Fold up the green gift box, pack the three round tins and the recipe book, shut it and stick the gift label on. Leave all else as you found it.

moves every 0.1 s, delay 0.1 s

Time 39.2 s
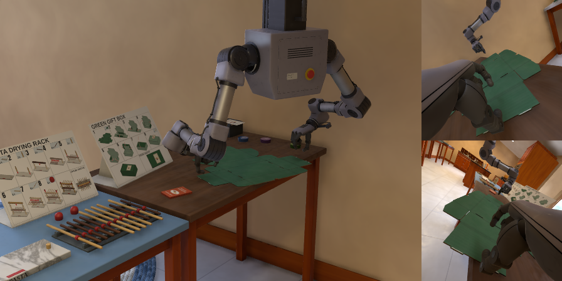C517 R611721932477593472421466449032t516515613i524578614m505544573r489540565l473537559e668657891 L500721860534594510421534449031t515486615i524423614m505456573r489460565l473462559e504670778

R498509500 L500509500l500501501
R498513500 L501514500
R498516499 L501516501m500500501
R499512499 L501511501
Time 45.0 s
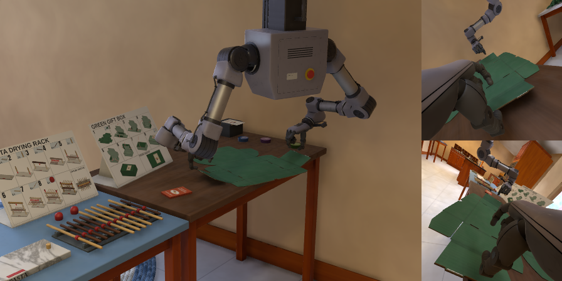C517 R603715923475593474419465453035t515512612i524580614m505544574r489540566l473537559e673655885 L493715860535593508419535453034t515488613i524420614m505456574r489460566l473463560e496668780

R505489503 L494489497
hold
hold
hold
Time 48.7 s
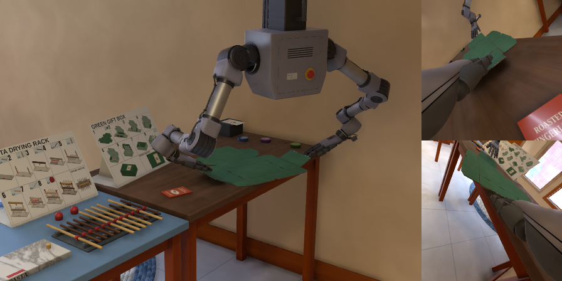C517 R644738935485599498402484485030t556604574i530643597m505654602r480644598l456622586e688639885 L481730848513599507415515449028t556396574i530357597m505349606r480356598l456380588e494664770

R469506490499490504500t500501500 L500506501
R466503491499489503500 L500505500
R469501493500488502500 L499504500
R474501494500490501500 L500503500
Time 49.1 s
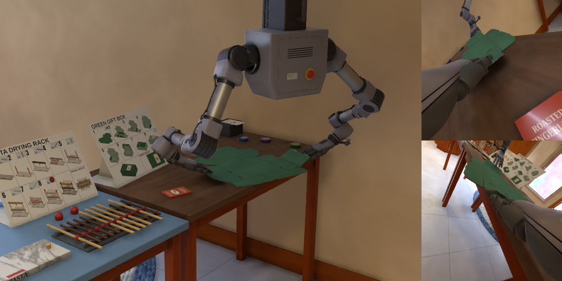C517 R632741931480598495406480473030t556604574i530643597m505654602r480644598l456622586e681649883 L481732848512599507415514449028t556396574i530357597m505349606r480356598l456380588e495665771

R480500496500492500500 L500503500
R488500497
hold
hold
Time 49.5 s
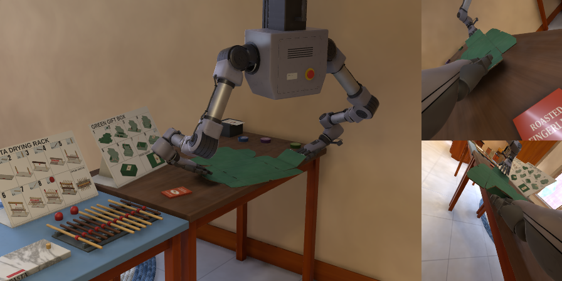C517 R624741929481598493410479462029t556604574i530643597m505653602r480644598l456622586e675655881 L481733848512599507415514449028t556396574i530357597m505349606r480356598l456380588e496665772

Rm500500499
hold
R498500503499499501500 L501505501
R496500506499498501500m500500501 L502512501
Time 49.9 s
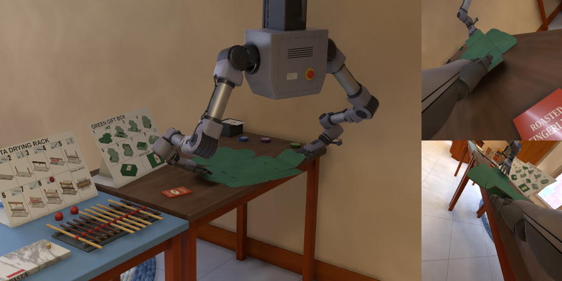C517 R624741929481598493410479463029t556604574i530643597m505653602r480644598l456622586e675655881 L481733848512599507415514449028t556396574i530357597m505349606r480356598l456379588e496665772

R494501510499497502500m500499501 L502518502
R495502511499497502500m500500501 L502520502
R492501512499497502500m500501499 L502519502500499500500m500497497
R491501512499496502500 L502517502m500498498
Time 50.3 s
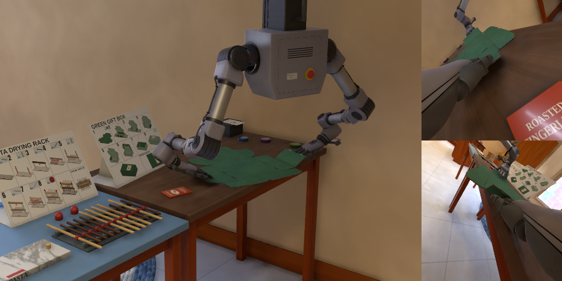C517 R622742932479597490412477460029t556604574i530643597m505652603r480644598l456622586e670658885 L482739849512599508415515449029t556396574i530357597m505348604r480356598l456379587e499668776

R485500508498496504500m500500499 L502513500i500499499m500500499
R479499503497496506500 L502509500i500501500m500501501
R473496496496495508500m500501499 Li500501501
R469494491495496510500 Li500502502m500503503r500503504
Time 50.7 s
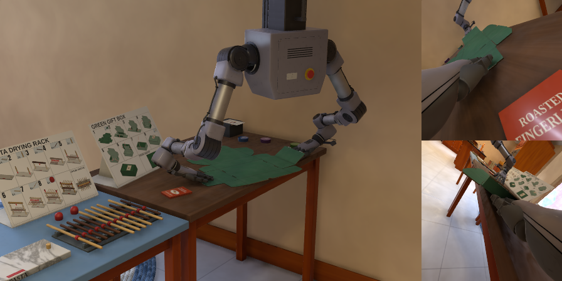C517 R615742935474595486416470456029t556604574i530643597m505652603r480644598l456622586e662661889 L482743849515598510416518449034t556396574i531354593m505342596r480353594l456379587e499669778

R467492488494497510500m500501499 Li500503504m500504504r500504505
R468491487494497510500m500501499 Li499504505m500504504
R467491485495498509500m500501498 Li499505505m500505504r501505506
R467493483495499508500 L501505500496500504500i499505506m500505504r501505506
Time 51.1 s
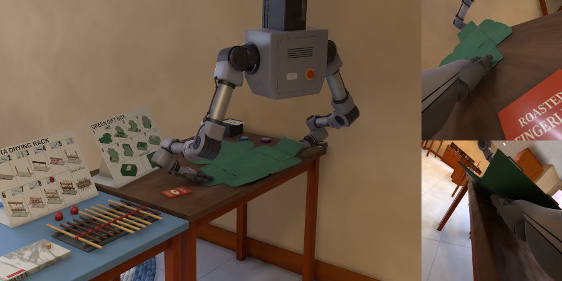C517 R601739930461589477423455454030t556604574i530643597m505653602r480644598l456622586e655666889 L482743850516598511416519449033t556396574i531354594m505342597r480353595l456379587e499669778

R466494481495500507500 Lm500504503r501506506
R465494482496500507500 Li499504505m500508507r501506507
R469496490497500505500m500500501 Li499505506m500507508
R471498500 Li499506507
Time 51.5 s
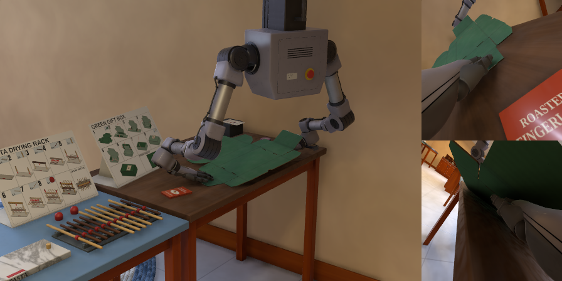C517 R586736922453583472429445457030t556604574i530643597m505654601r480644598l456622586e649669885 L482743850516598510416519449032t556396574i531355594m505343596r480353595l456379587e499669778

R471499512499499501500 Li499506507m500507509r501507508
R469499520500497500500m500501498 Li499507508
R469499525m500501499 Lm500508509r501507508
R471499527m500501498 Li499507508m500508509r501507508
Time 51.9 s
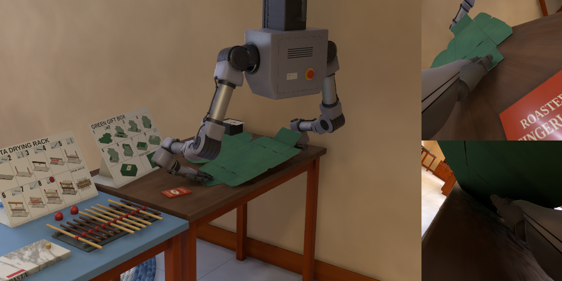C517 R574736925451582469431442456029t556604574i530643597m505653603r480644598l456622586e637672888 L482743850516598510416519449031t556396574i530356595m505344597r480354596l456379587e499669778

R476500529501500498500m500500499 Lm500508510
R479500532502501497500m500497502 Lm500508510r501507507
R479502532504501494500m500502497
R478504530506500492500m500500499 L500507498i499507507r501506506
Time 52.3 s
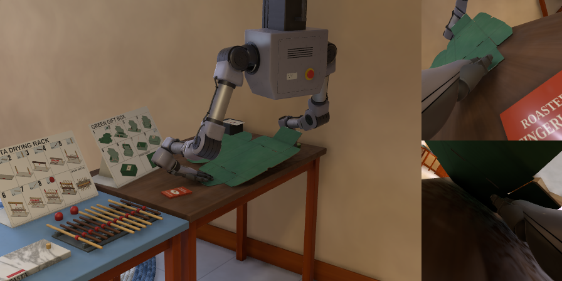C517 R563736937453583470430444455028t556604574i530643597m505651606r480644598l456622586e623669900 L482743850516598511416519450031t556396574i530356596m505345599r480355597l456379587e499669778

R484504519505499493500m500504495 Li499507507m500508509r501506506
Lm500509510
R501501501
Lm500510511
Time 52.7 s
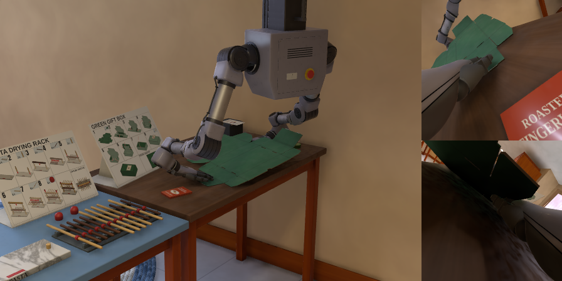C517 R556737946460588474426452452028t556604574i530643597m505650607r480644598l456622586e613665908 L482743850516598511416520450031t556396574i530357597m505345599r480355597l456378586e499669778

Rr500501499 Li499507507
Lm500511511
Lm500511512
Rr500501499 Lr501506506
R502500500 Li499507507m500511512l500499498
hold
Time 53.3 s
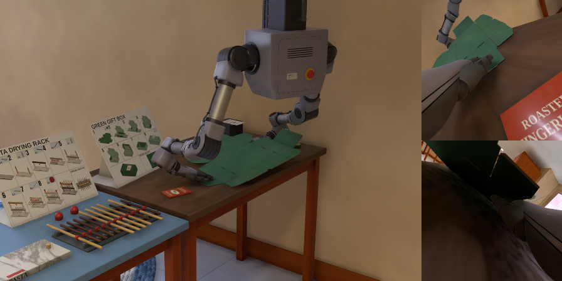C517 R557737946460588474426453452028t556604574i530643597m505650606r480645597l456622586e613665907 L483743850517598511416520450030t556396574i530357597m505345600r480356598l456378586e499669778

Lr501506506
hold
Ll500498498
R498501500500500499500r500500501 L499503498r501506507
R494502500499501497500 L499491498
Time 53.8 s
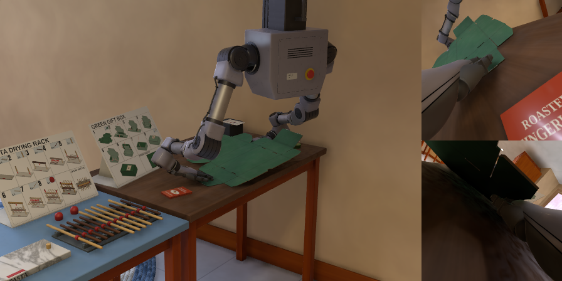C517 R557737946460588474426453452028t556604574i530643597m505650606r480645597l456622586e613665907 L483742850517598511416520450030t556396574i530358597m505345601r480356598l456379587e499669778

R488502500498502494500 L499480498496499505500i499506507m500511511r501505506l500498498
R484503499497502492500r500500499 L499474498497498504500i500502503m500510509l500499498
R481504499497503492500r500501499 L505474501498496502500i501495496m500502501r500496495
R482504501497503491500r500500499 L516478507500493500500i501494494m500494494r499495494
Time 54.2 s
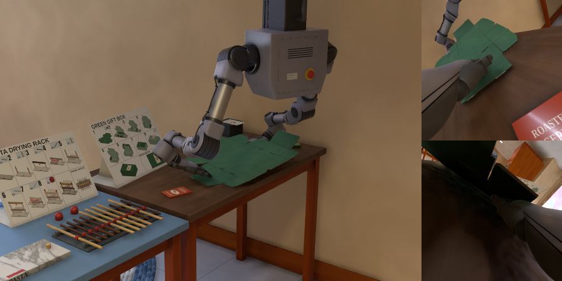C517 R552739945468590472421458455028t556604574i530643597m505650606r480645597l456622586e609665908 L482734849513599508416515447021t556396574i529363604m505357613r481362605l456378586e498667773

R484504501497503491500r500499501 L530482512501489498500m500491491r499494494l500499499
R484504501498503491500r500499501 L541485516502485497500i500499498m500492492
R486504500498502493500 L546489518503484497500m500495495l500498498
R490503500498501495500 L548493518504484497500i500500499r500499499l500498498
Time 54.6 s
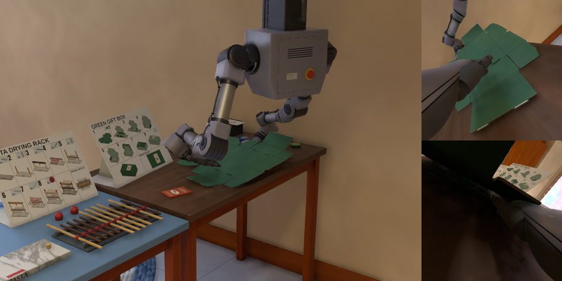C517 R546740945478593470414467461028t556604574i530643597m505650606r480645597l456622586e601662909 L495727855513598512427518434028t556396574i530359600m505348604r480355598l456378586e506667768

R493501501499501496500 L549498520504483497500i500497496r500498498
L551505521504481497500
L550512519504482497500
L542517515503485498500
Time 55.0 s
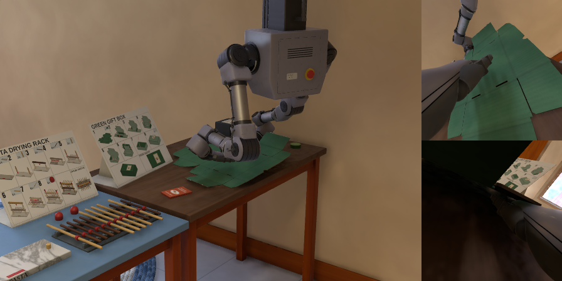C517 R543741945482593469413470462028t556604574i530643597m505650606r480645597l456622586e597660911 L515727863513597521447525419028t556396574i530360601m505347602r480354597l456377585e535670771

R499500500 L528520511502490498500
L512523505
L503526501500499500500
L499526500
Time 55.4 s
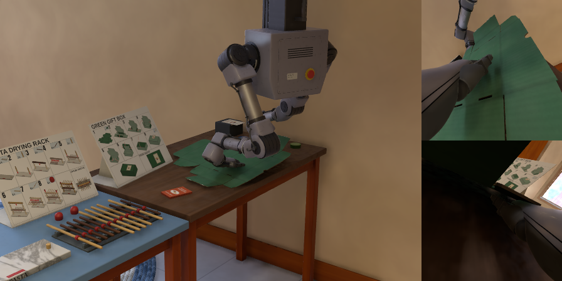C517 R544741945482593469413470462028t556604574i530643597m505650606r480645597l456622586e597660911 L525736867513596525457528414028t556396574i530359600m505347602r480354597l456377585e554667778

L500526500i500498496
L500524499i500498497r500501500
L500525499i500500499
L501525499i500504503m500506507r500503503
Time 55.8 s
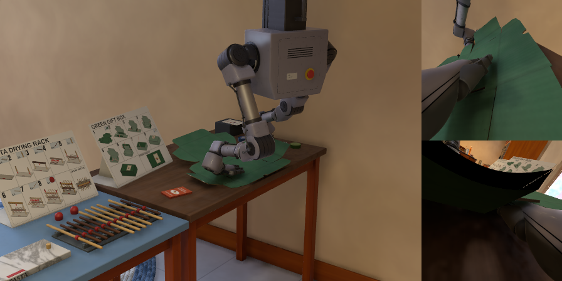C517 R544742945482593469412470462028t554604575i530643597m505650606r480645597l456622586e597659911 L525743868514595529458532415034t556396574i531353593m505341595r479351592l456377585e550669778

Rt502499500 L501524498i499504504l500501500
Li499506506r501505506
Rt504499499 Lt499499500m500509511
Rt505499499 Li499508508m500510512r501506507
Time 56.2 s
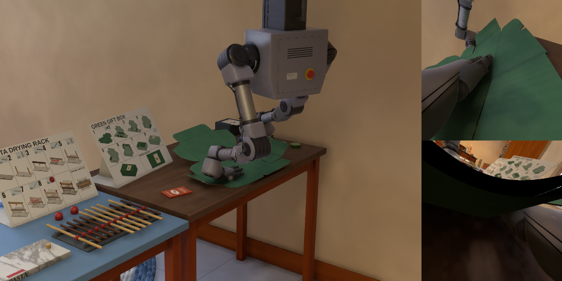C517 R544742945482594470412471462028t552605575i530643597m505650606r480645597l456622586e597660911 L525746868516593533458537417036t556396574i531351589m505340593r479350591l455377584e546670777

Li499509510m500511513r501507507l500502501
Rt506498499 Li499511512m500512514r501507508l500501500
L502517496t501501501i499510512m500512515l500502501
R502496499t507498499 L503517495i498513514m500513516r501510510l500501500 B502501500
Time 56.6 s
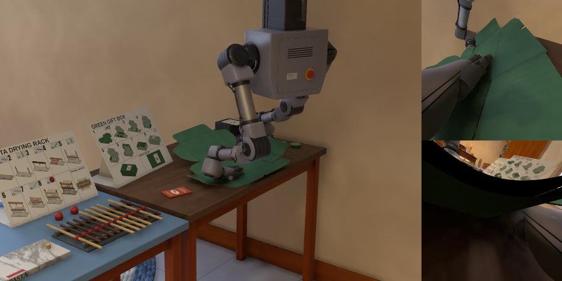C517 R543742945482594470412471462028t553605575i530643597m505650606r480645597l456622586e597660911 L525746869516593533458537417034t555396574i531352589m505340593r479350591l456377585e546670778

R504496497 L506517493i499511513m500514517r501510511l500502501 B504502500
R507496495 L508517491i498514515m500515517r501511511l500501500 B507503501
R509496494499500501500t507498498 L510517489i498511514m500516518r501510511l500500498 B510503501
R511497492 L511517487i498512514m500517518r501511512l500499497 B512504501
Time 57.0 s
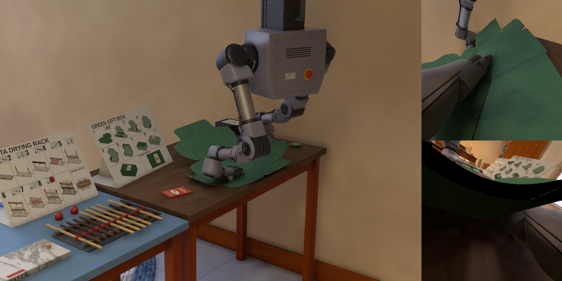C517 R543742945482594470412471462028t554604575i530643597m505650606r480645597l456622586e597662909 L525746869516593534458537417034t556396575i531353590m505341594r479352592l456378585e546669778

R512496491t507498498 L513517486i498512515m500517519r501511512l500498496 B514505501
R513496491 L514517486i498513515m500518520r501511513l499498495 B514505501
R513496491 L513516486i498514516m500519520r501512513l499497494 B515505501
R513496491t507498499 L513516487i498515516m500520521r501512514l499497494 B514505501
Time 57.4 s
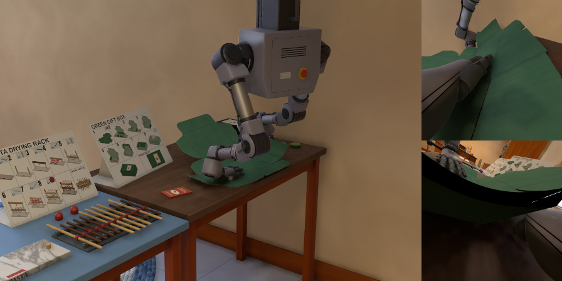C517 R543742946482594470412471462028t555604574i530643597m505650606r480645597l456622586e598667907 L525746869516593533458537417034t556396575i531353592m505342596r480352593l455377584e545667779

R512497490t507498499 L511515488t500500499m500521521r502513514l499498496 B513505501
R511499490t505499499 L509512488i498513513m500521520r501509510l500500499 B511505501
R510500492t505498499 L508513490490500503500m500521519r501511511 B510504500
R507500494t505498500 L505513491i498513513m500520518l500500499 B507503500
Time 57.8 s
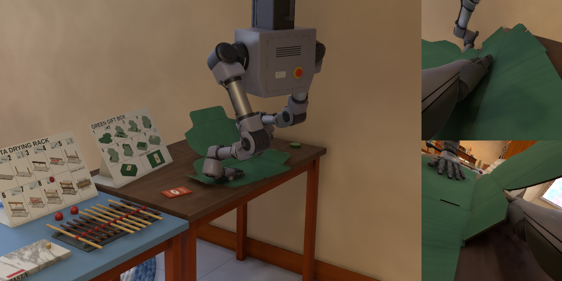C517 R543741946482593469413470462028t556604574i530643597m505650606r480645597l456622586e599670906 L525747869515593533458536417030t556396574i530356596m505345601r480355597l455377584e545665781

R505500495 L503514493m500519518l500499499 B504501500
R504500497500500500500 L501514494m500520518l500499499
hold
Lm500519517l500499498
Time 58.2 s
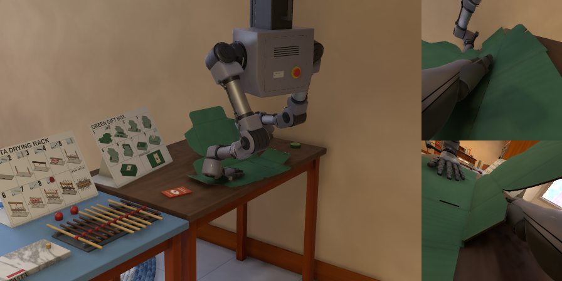C517 R543741946482593469412470462028t555604574i530643597m505651606r480645597l456622586e599671906 L525746869516593533457536417030t556396574i530356597m505346601r480356598l455377584e545664782

Rt505498500 Li498513512
Lm500520517
Ll500499498
Lm500521518r501509510l500499499
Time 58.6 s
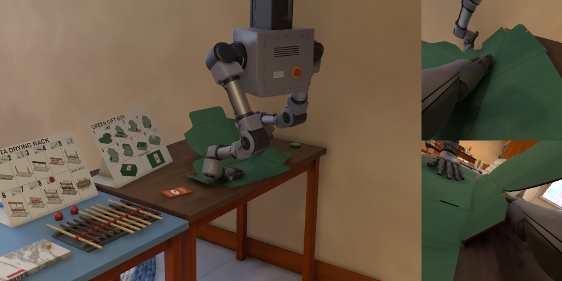C517 R543741946482593469412470462028t555604574i530643597m505651606r480645597l456622586e599671906 L525746869516593533457536417030t556396574i530357597m505346601r480356598l456378586e545664782

Lm500521518
R502501498
Rt506497500 Lm500522518r501508509l500498498
R500500499500500500500 L500500499500500500500
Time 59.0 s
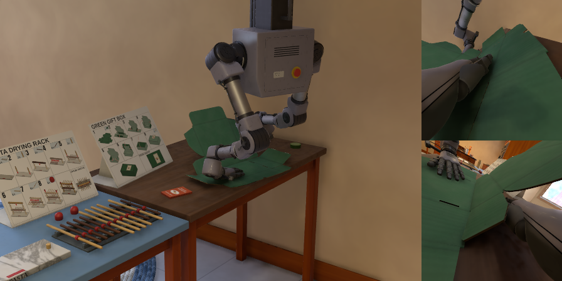C517 R543741946482593469412470462028t555604574i530643597m505651606r480645597l456622586e599671906 L525746869516593533458536417030t556396574i530357597m505346601r480355598l456377585e545664782

R495499498501496501500 L500503498498500501500r501508508
R487496496502490504500 L499511495490499503500i499510508m500519514r501507506
R482493496504485506500t505498499 L499516496487499504500i499509507r500501500
R482491494505484506500 L499518495487499505500i499508507m500516512r500501500
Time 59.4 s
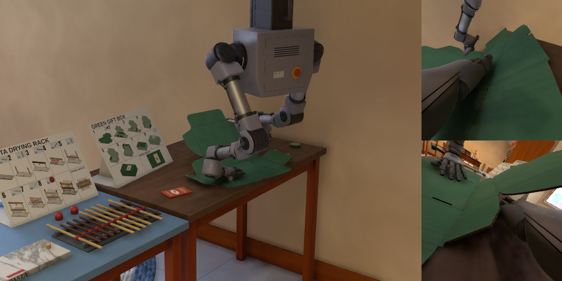C517 R540740945482593469417468454029t557603575i530643597m505651606r480645597l456622586e596670907 L525745869516592535458539418024t556396574i530362602m505352607r480360604l455377584e544664781

R486487487506486507500t504499499 L499519495i499507506m500515512r500500499
R492482480508488508500 Li499507507m500516513r500501500
R503484474507492507500 Li499507507r500502500
R511490473505496504500t504499500 Lm500517516r500502501
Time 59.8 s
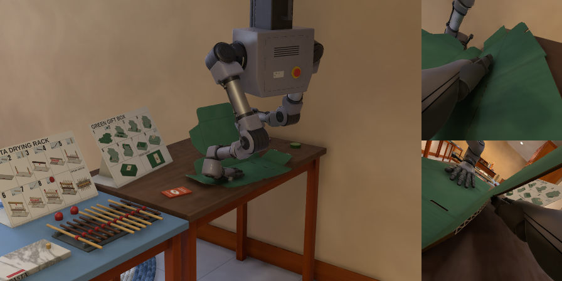C517 R534734940478594474430466437029t556603574i530643597m505651606r480645597l456622586e591670904 L525746868515593534456537418029t556396574i530357597m505347602r480356599l455377584e544664781

R518499474503498501500t503499500 Li499509509m500518516r500502501
R522505474502499499500t502500500 Lm500518517r500503502
R522512477t503499500
R520518479501500499500t505498500 Li499510511m500519518r500503502
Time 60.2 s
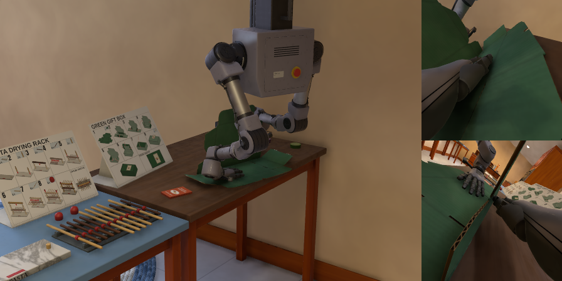C517 R541733931477595477432468434026t550606574i530643597m505651606r480645597l456622586e599675892 L525747868515593533457536417031t556396574i530355595m505345600r480354595l455377584e544664781

R514516486t511496500 Li499511512r501504504
R508509493502499499500 Lm500520519
R497498507t512496500 Lm500521520r501505505
R485489521 Lr501505506
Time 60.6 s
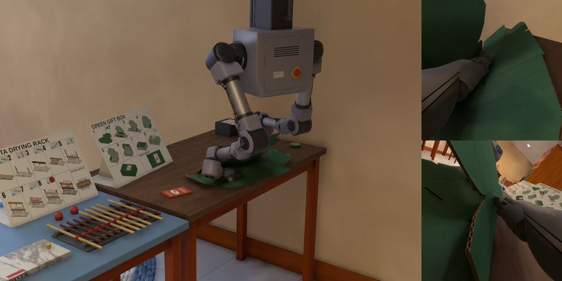C517 R544737926478595477432468434027t551605574i530643597m505651606r480645597l456622586e603676887 L525747868515593533457536417031t556396574i530355595m505345600r480355595l455377584e544664781

R481489532t508497500
R483495539501500500500t506497500 Lm500522519
R494501540501501499500t500501500 Lr500501502
R506504539502503499500t496502500 Li499511511m500522520r500502503
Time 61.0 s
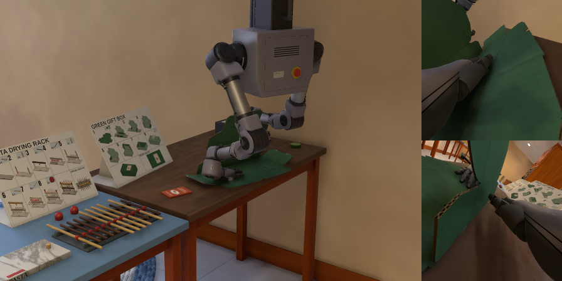C517 R537734939478595478432469433031t561601574i530643597m505651606r480645597l456622586e595673898 L525747868515593533457536417031t556396574i530356596m505345600r480355596l455377584e544664781

R521502538502504499500t494503500 Li499512511r500503504
R533497536501504499500 Lm500523520r501504505
R541494536501504500500t501500500 Li498513513m500522520r501505506
R544494534501504500500t501499500 Lm500523520r501506507
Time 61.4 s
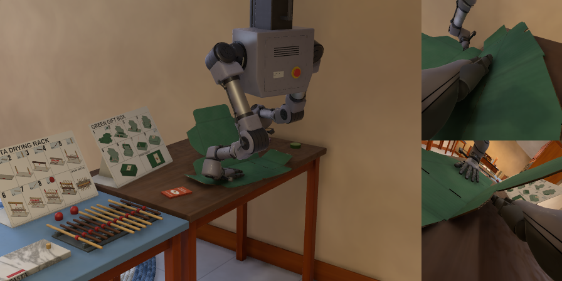C517 R546734955478596480428471437028t556604574i530643597m505651606r480645597l456622586e597668911 L525747868515593533457536417030t556396574i530356596m505345601r480355596l455377584e544664781

R547495532501505499500 Li498513513
R550495530501505498500t499500500
R548496527501504498500 Li498514513
R540497522501503499500
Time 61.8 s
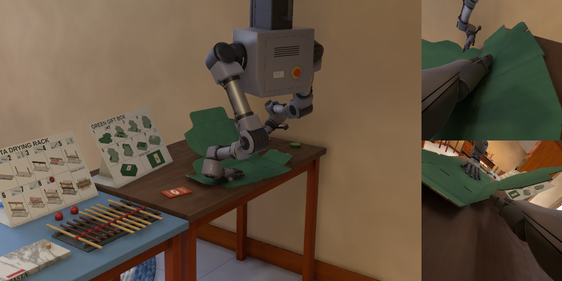C517 R566732968478596483424472441029t557603574i530643597m505651606r480645597l456622586e609664920 L525747868515593533457536417030t556396574i530356596m505346601r480355597l455377584e544664781

R526498515501502499500t498501500
R511499506t501500500 Lm500523519
Rt501500500
Rt500500501 Li498514513m500524519
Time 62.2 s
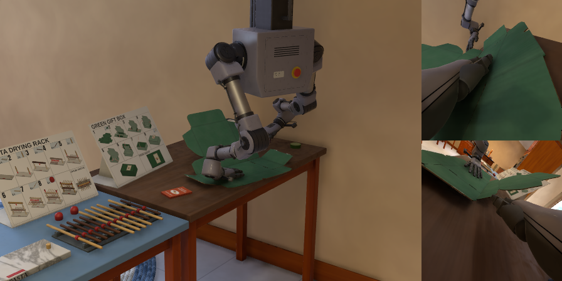C517 R575731973479596484422474443029t556604574i530643597m505651606r480645597l456622586e614660925 L525747868515593533457536417030t556396574i530356596m505346601r480355597l455377584e544664781

Rt499500500
Li498514513m500524520
Lm500524520r501505506
Lm500525520
hold
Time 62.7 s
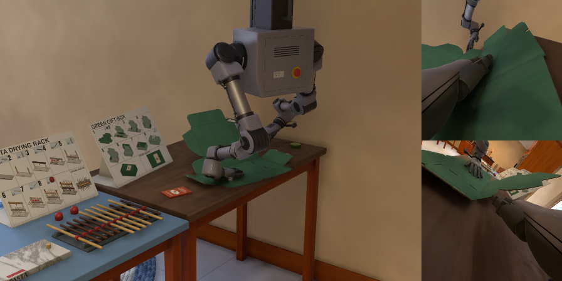C517 R575732973479597484422474443029t556604574i530643597m505651605r480645597l456622586e614660925 L525747868515593533457537417030t556396574i530357597m505346601r480355598l455377584e544664781

hold
R507498493m500500499 L499503497489500503500i498514513m500525521
R515495486501501499500 L497492495
R523494479 L494484493489501504500i499512511m500522518r501504504
R523494475500501500500m500505494 L490480490490503504500i499511509m500521515r500498498
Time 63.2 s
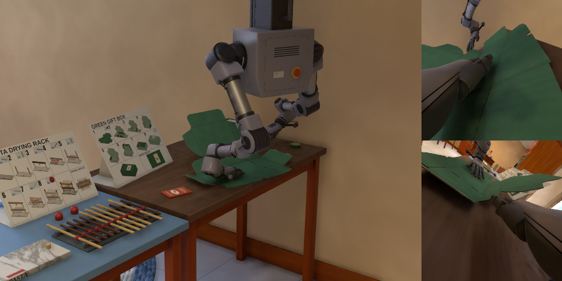C517 R578730971480597485422475443028t556604574i530643597m505649608r480645597l456622586e619662921 L525744868515594531457535417023t556396574i530363603m505353608r480359602l455377584e546663781

R525494473500502500500m500505494 L484480490493505503500i500502502m500514509r500496495
R528493473501502499500 L479481489495507502500i501490492m500508504r499495494
R529493471 L469483484496510502500i502486488m500496498
R528492472500501499500 L459485481496514503500i501489489m500481486
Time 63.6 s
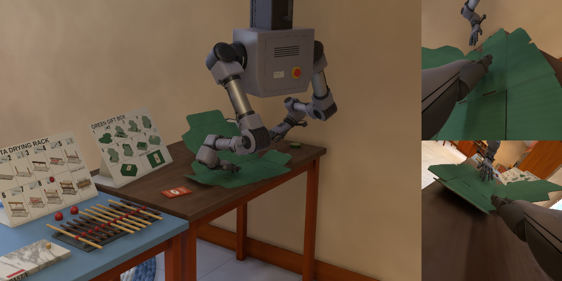C517 R588728960481597487420477444028t556604574i530643597m505650606r480645597l456622586e637664910 L519736863514596523450527418012t556396574i529368608m505371621r480357599l455377584e544663778

R526493474500502499500 L451487478497516503500i501496495m500479484
R525494475500502499500 L448488476497516502500i500498497m500485486
R524496477501502499500 L450491475497514502500m500492492
R523497481501502499500 L453494475497512502500
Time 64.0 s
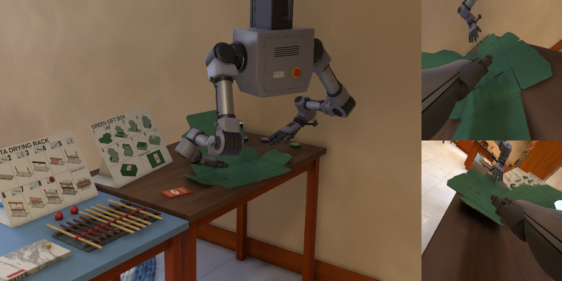C517 R599724949483598488419479446028t556604574i530643597m505650606r480645597l456622586e656657901 L500730854514598516433521429027t556396574i530358598m505350606r480355597l455377584e514663766

R525500493501503498500 L461500476497507502500
R529505505501503497500 L467506477497503503500
R531512517502503497500 L476516481
R531517524502503497500 L483523486499500502500
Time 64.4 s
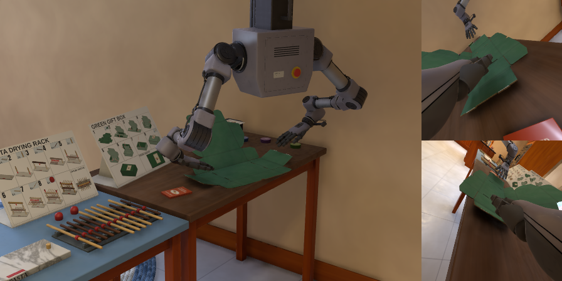C517 R610724945485598491416483449028t556604574i530643597m505650606r480645597l456622586e667648900 L483729844513599510425516436029t556396574i530357597m505347602r480355597l455377584e489653759

R520521518 L491526492
R507523507 L497526497
R498524498 L500523499
R496522496 L500519500
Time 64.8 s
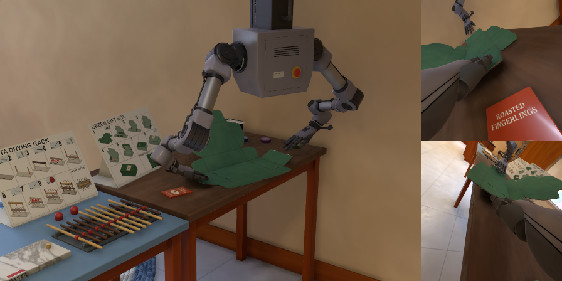C517 R619732952487599492414485451028t556604574i530643597m505650606r480645597l456622586e662651902 L479739840511599510424515436029t556396574i530357597m505347602r480355597l455377584e489656762

R491517491500499501500 L500513499m500501501
R486512483499497502500 Lm500504505r500502503
R481509476497495504500 Li500502503m500506507
R476507473496493506500
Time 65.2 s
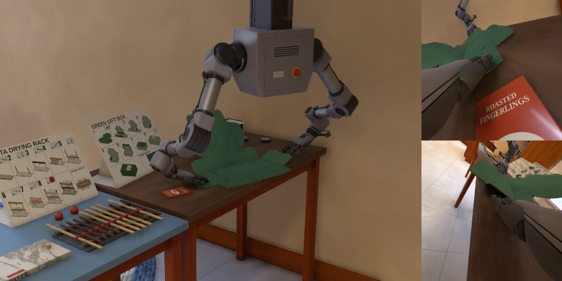C517 R615740948486599492415483449028t556604574i530643597m505650606r480645597l456622586e657657900 L478743840513598512425518437033t556396574i531354593m505342596r480353594l455377584e490658765

R474504474495493508500 L501505500496500503500i500503504m500507508r501504505
R474501475493493509500m500503495 Li499504505m500508510r501505506
R474497476492494510500 Lm500509511
R474494477492495510500 L501505499i499505506m500509511r501505506
